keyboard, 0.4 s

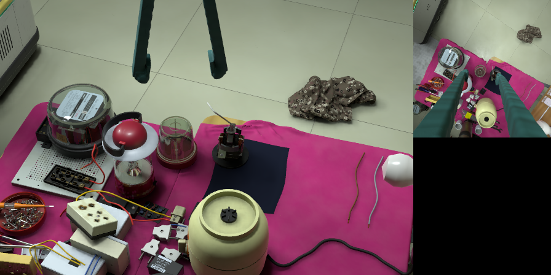R -54 856 1020, -1 100 -1, 99 1 10, 118. Camera 1096, 0 72 70, 100 0 0

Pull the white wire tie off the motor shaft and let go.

> d49 f40 w28 q10 x58
